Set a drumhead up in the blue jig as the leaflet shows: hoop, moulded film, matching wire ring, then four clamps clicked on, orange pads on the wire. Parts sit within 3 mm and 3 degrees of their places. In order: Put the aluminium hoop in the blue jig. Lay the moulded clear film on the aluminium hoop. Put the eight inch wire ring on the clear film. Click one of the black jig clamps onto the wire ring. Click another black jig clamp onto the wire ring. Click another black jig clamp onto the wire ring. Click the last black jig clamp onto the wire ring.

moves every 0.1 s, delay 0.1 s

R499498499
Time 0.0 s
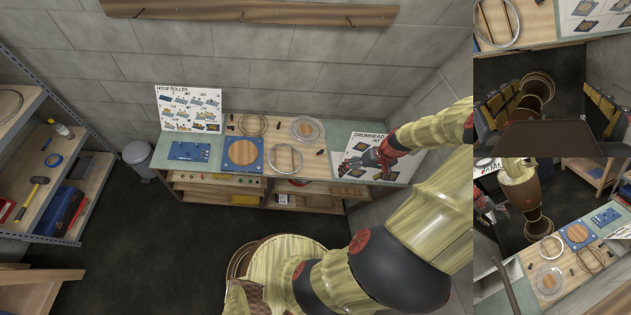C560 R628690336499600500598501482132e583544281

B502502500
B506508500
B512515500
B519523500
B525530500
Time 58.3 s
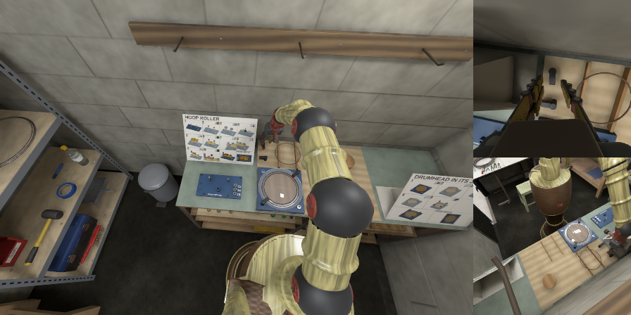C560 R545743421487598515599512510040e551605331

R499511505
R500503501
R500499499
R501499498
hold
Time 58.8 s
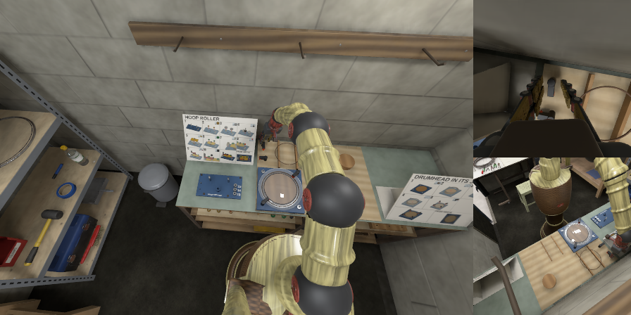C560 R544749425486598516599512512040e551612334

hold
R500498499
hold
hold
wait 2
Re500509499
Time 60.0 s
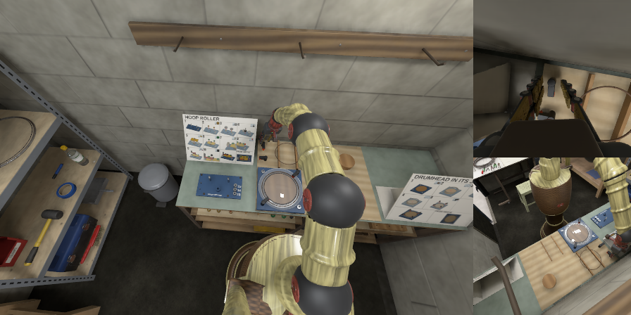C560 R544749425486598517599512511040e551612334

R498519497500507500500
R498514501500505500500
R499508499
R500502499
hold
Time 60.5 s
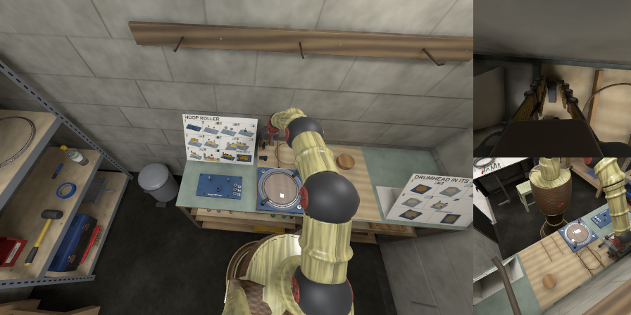C560 R543757425488598517599512502025e550618335

hold
R501498499500500500490
R501498499500500500490
hold
hold
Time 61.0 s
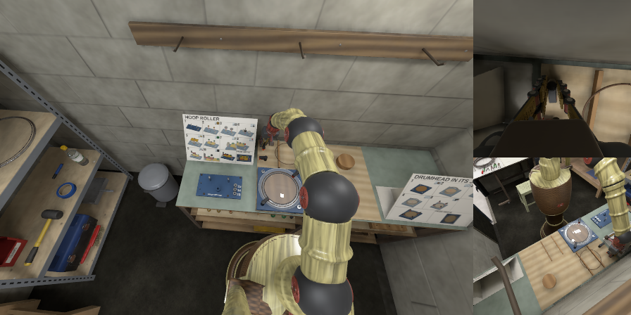C560 R543757425488598517599512503020e550618335

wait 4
R501488499
R500477497
R500465490500495500500
R500461479500488500500
R499465467500484500500
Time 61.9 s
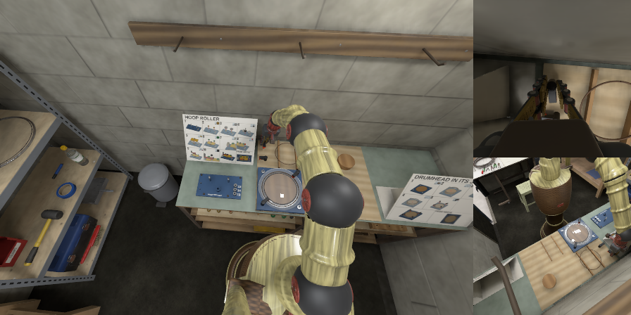C560 R543750423488598517599512505020e550610333

R498476456499481500500
R498488449498479499500
R498494447498479499500
R498498446499479500500
R498498447499480500500
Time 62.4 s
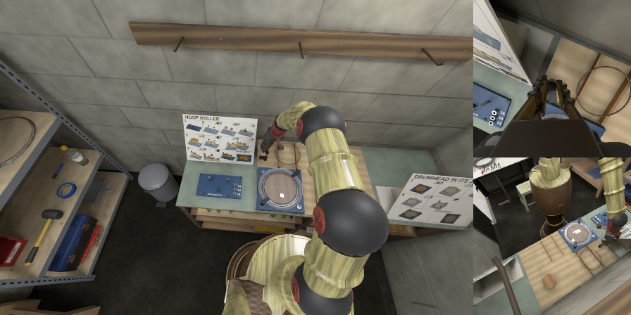C560 R542739402484598512592510538020e551593322

R499500450499483500500
R499502456499487499500
R499506466499493500500
R499508478499497500500
R500507488
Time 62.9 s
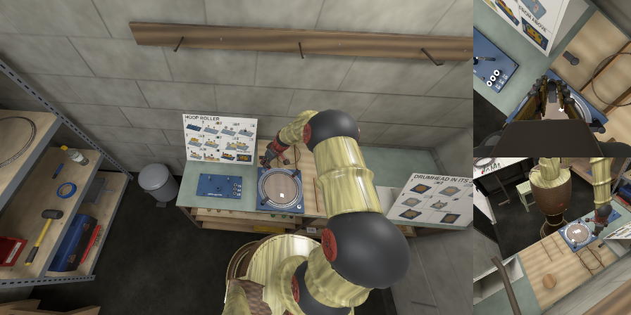C560 R540740378482598508579510561020e551586313

R501503496
R501500499
hold
hold
hold
hold
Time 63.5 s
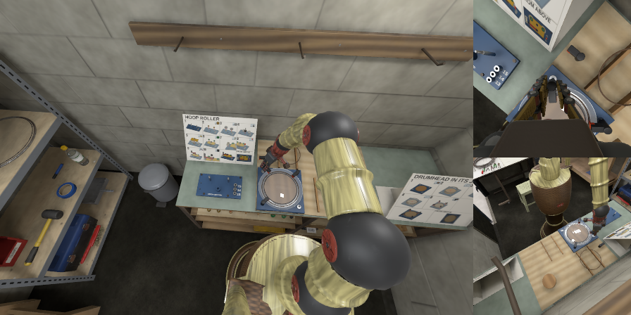C560 R540743375482598507578510562020e551587312

R500499499498499499500
R499498499495498498500
R499498500494498497500
R499497500494498497500
R499498499493497497500
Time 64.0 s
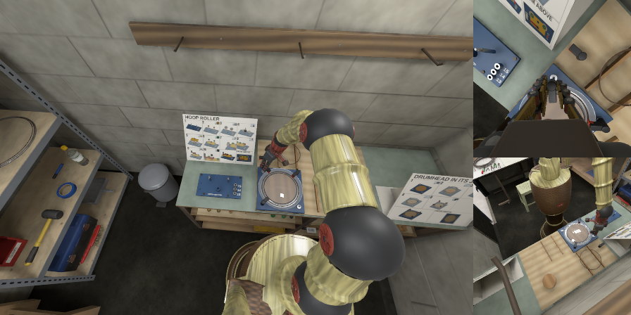C560 R540743376485599499577512563020e550588315

R499498498494498497500
R500501499497499498500
R501505499
R501507499
R501509499
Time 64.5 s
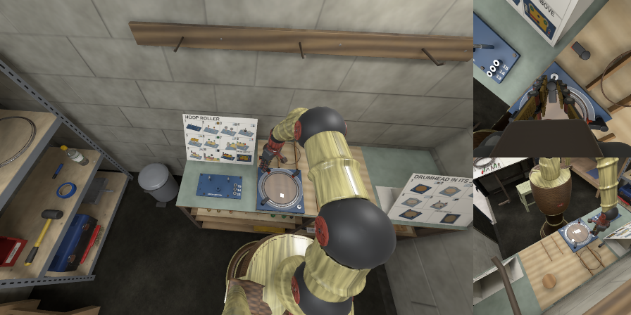C560 R540744376488599492576514564020e548590319

R500510499
R500511498
R500515497
R500520498
R499521498
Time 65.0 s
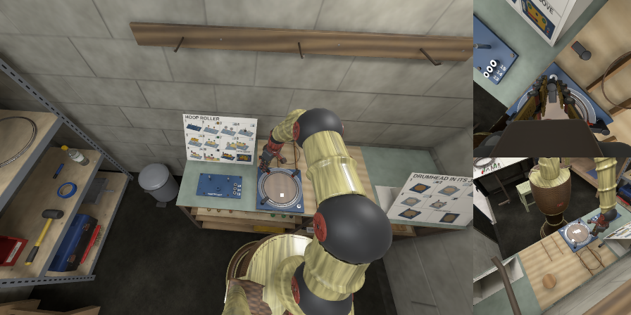C560 R540747378488599493575514564020e548593322

R499516497
R501505495
hold
R501500496
R501496496
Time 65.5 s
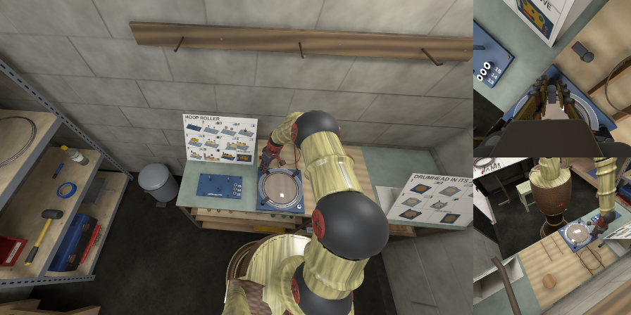C560 R540751377489599493576513564020e548596322

R501493496
R501490496
hold
R501493496
hold
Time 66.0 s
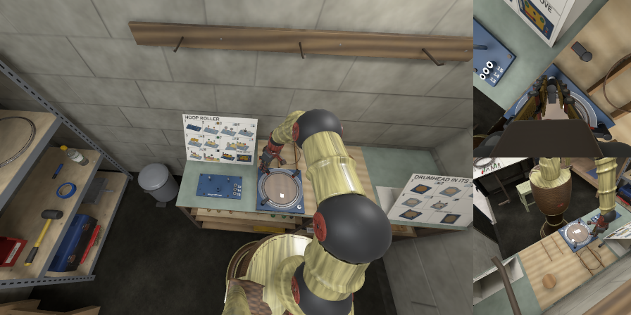C560 R540749376488599494576513564020e548594320

hold
R500498496
R500496496
hold
hold
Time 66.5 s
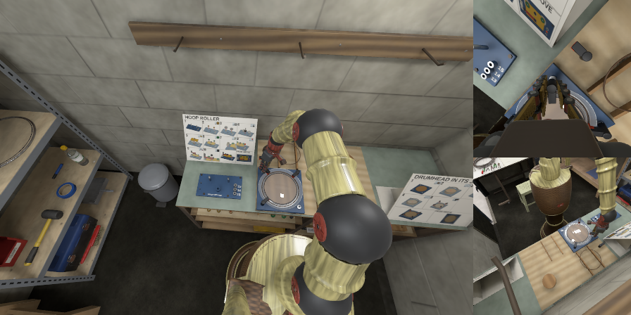C560 R539748375488599493576513564020e548594320

hold
hold
R501494497
R501488497
R500483499
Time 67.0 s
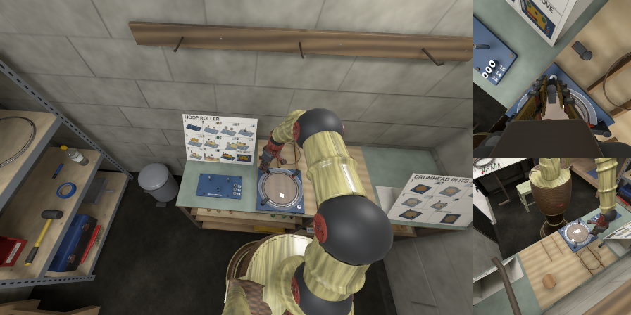C560 R540746375488599492576514564020e548592319

R500483500
R501488499
R501494499
R501496500
hold
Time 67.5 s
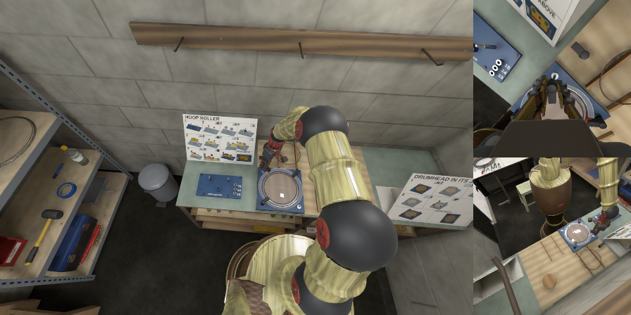C560 R539742375488599492576514564020e548589318

hold
hold
R499501499497499497500
R499504500495498494500
R498506501495498493500
R499506500495498494500
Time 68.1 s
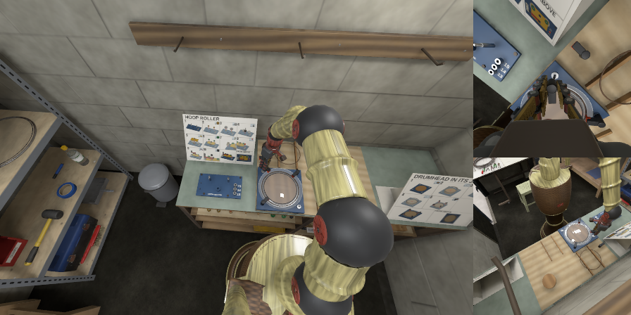C560 R539742376493599488575513565020e546590320

R500506499497498496500
R501506499
R501507499
R501509498
R501510498
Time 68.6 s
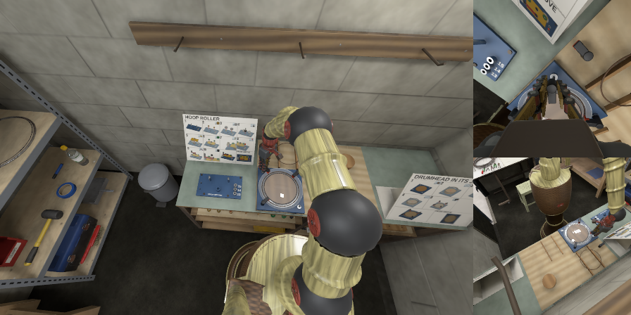C560 R539747376499599483574512566020e543595323

R501511499
R501516499
R501520498
R501524498
R500516496
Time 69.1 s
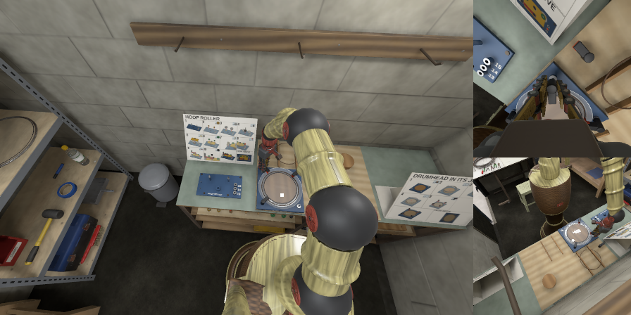C560 R539751379499599484574511566020e543599327

R500509497
hold
R501503497
R501498497
R500494497
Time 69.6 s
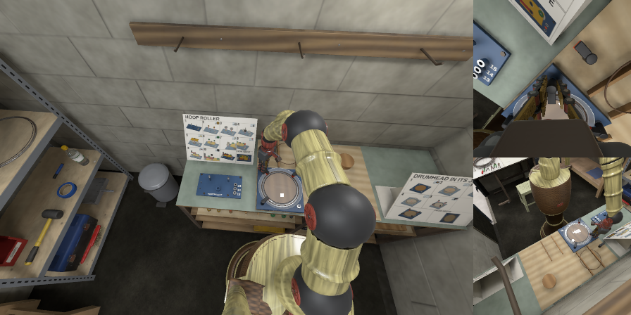C560 R539753378499599485574511566020e543600327

R500492497
R501493497
hold
R500497497
hold
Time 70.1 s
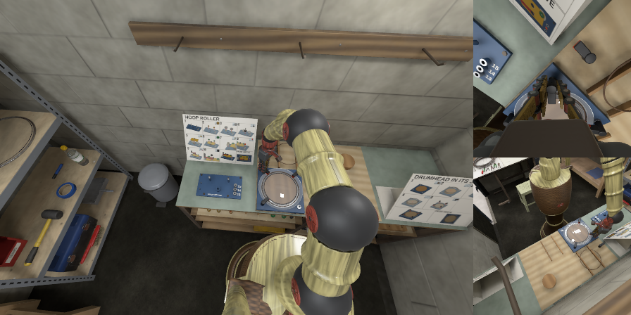C560 R539751376499599484574511566020e543598324

hold
R500497497
R500495497
hold
hold
hold
